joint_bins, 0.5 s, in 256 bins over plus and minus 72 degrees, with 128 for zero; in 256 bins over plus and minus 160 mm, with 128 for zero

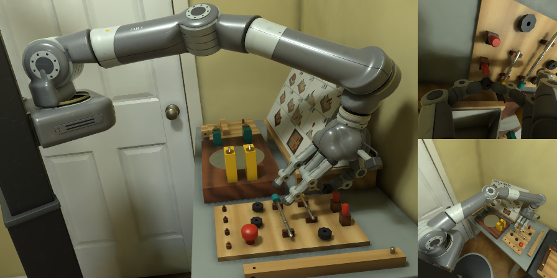R joints 32 82 -59 51 27 107 92, 465 -521 52, -9 27 -96, -92 36 18, 17, tips 0 -23 157, 30 108 170, 0 17 160, -30 106 171. Torso joints 860. Base. Camera -100 -926 461, 51 78 -36, 81 -58 -11

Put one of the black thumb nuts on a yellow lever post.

117 94 136 176 117 107 63 3 128 129 128 128 127 129 128 127 127 128 125 129 128 128 128 128
